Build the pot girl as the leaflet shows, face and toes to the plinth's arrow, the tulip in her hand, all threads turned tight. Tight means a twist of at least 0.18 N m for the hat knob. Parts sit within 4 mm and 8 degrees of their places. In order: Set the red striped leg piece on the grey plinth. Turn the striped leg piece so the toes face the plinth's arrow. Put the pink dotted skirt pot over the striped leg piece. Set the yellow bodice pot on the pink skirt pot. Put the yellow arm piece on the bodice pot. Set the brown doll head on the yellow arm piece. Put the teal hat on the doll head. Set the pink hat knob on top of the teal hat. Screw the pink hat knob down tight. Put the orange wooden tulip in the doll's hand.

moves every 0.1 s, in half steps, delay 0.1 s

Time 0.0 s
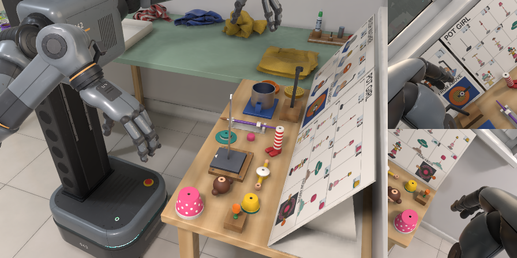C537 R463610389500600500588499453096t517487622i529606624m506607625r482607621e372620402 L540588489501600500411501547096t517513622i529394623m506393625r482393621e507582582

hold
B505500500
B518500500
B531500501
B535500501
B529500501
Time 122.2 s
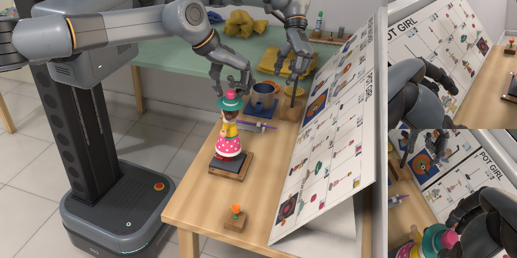C537 R519609433500600498598500519032t517523624i526571624m506571624r487540567e412560394 L564622474467593482455501589030t517486624i526422625m506456575r487459566e520592578

R501498499503410500500e533544491
R501500499501404501500
R501502499501398501500
R500500500501394501500
R501500501501392501500t500502500i500499500m500499500e595526535
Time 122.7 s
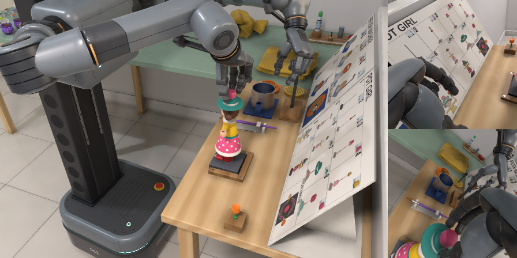C537 R519609432501600498546501589032t517523624i526571624m506571624r487540567e422570393 L564623474467593482455501589030t517486624i526422625m506456575r487459566e520592578

R501500501501392501500t500505500i500496500m500496500
R501498501500394503500t500505500
R500500503500410503500t500505500i500496500m500496500e580504557
R500500503500434503500t500504500i500496500m500496500
R499498501499462501500t500504500i500496500m500496500
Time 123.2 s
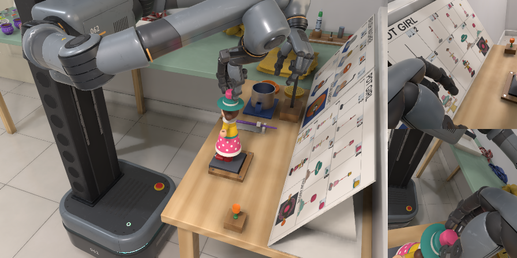C537 R519609432501600500457501590022t517528624i525567625m506567624r487540567e446575405 L564623474467593482455501589030t517486624i526422625m506456575r487459566e520592578

R497500500499484501500t500499500i500501500m500496500
Ri500501500m500496501
R500500500t500506498i500497499m500499499
R500500500499502501500t501512497i499494499m500498498r500500497
R500500500500520500500t500510498i500495499
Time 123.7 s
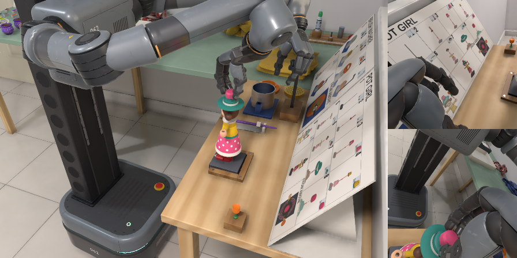C537 R519609432500600499447501585019t517529623i525565624m506564624r487540566e450575409 L564622474467593482455501589030t517486624i526422625m506456575r487459566e520592578

R500498500500542500500t501510498m500497499r500500497
R497500500500568500500t501510498i500495499m500496499r500500497e447492457
R497500500500592500500t502511497i500494498m500495498r500500497
R497498500501606499500t502513496i499493498m500494498r500500497
R499500501501608499500t502514496r500500497e400480453
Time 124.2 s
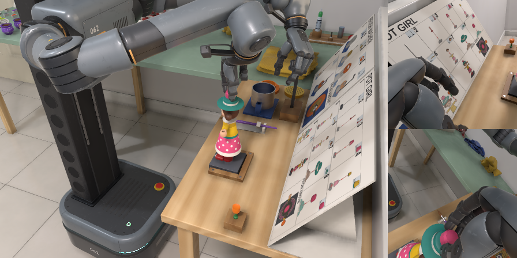C537 R519609432500600498504502600018t517530624i525565624m506564624r487541561e439574400 L564623474466593482455501589030t517486624i526422625m506456575r487459566e520592578

R499500501501606499500t502515495i499492498m500493497
R499498501500606497500r500501497
R500498503500604497500
R500498503500596497500t502515496e450464499
R500498503499594499500m500494498r500501499
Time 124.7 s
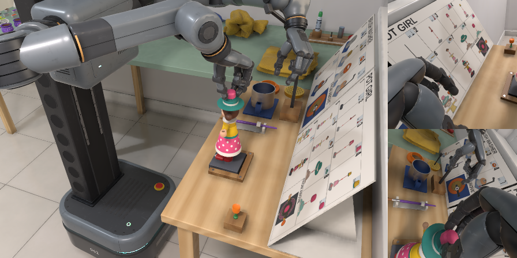C537 R519609433500600499590501544017t517530623i525565624m506563624r487541557e413565392 L564622474466593482455501589030t517486624i526422625m506456575r487459566e520592578

R500498503499592499500
R503498503499594499500
R503498503499600499500
R503498503499606499500e559482522
R504498502499608499500
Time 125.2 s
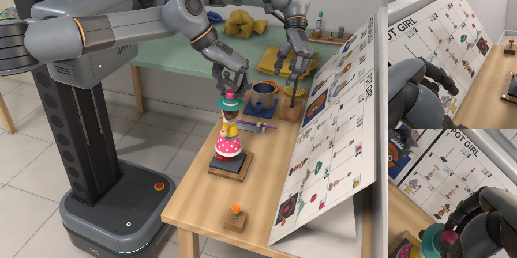C537 R519609433500600500593500464017t517531623i525565624m506564624r486542557e416561394 L564622474467593482455501589030t517486624i526422625m506456575r487459566e520592578

R503498500497608500500e583476543
R503498500497608500500
R503498500496602501500t502510498i500495499m500496499
R501498501497580503500t500502500i500499500m500499500e563480551
R500498500499554501500t500499500i500501500m500501500e536470543
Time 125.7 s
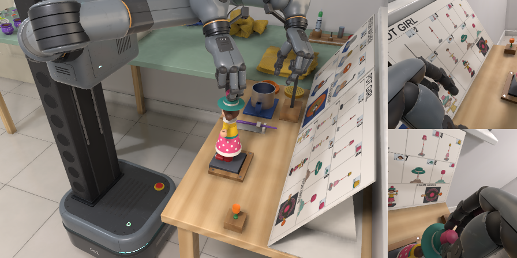C537 R520609433501600500516500401019t516530624i525565625m506564624r486542557e439555408 L564623474467593482455501589030t517486624i526422625m506456575r487459566e520592578

R500500500499528501500t500499500i500501500m500501500
Rt501499500i500502500m500502500
R500498500t501498500i500503500m500502500
Rt501494500i501505500m500506500r500499502
Rt501494500i500503500m500504500r500499505
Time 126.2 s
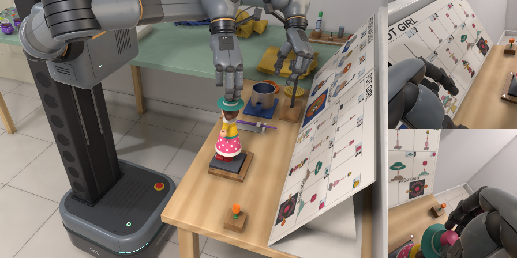C537 R520609433500600499504499400024t516527624i525568625m506567625r486542557e441553411 L564623474467593482455501589030t517486624i526422625m506456575r487459566e520592578

Rt500496500r500498506
Rr500499506
R500500500500484500500r500499505
R499500499500462500500
R496500498500434500500r500500502
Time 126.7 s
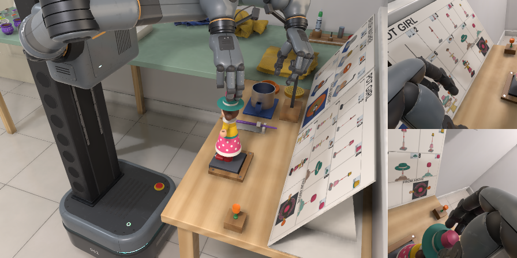C537 R520609433500600499513499401032t517522624i526571625m506571625r487540565e441553410 L564623474466593482455501589030t517486624i526422625m506456575r487459566e520592578

R497500500500408500500e428506452
R497500500503398500500
R497500500503394500500
R499500499500392500500e418522461
R499500499501392499500
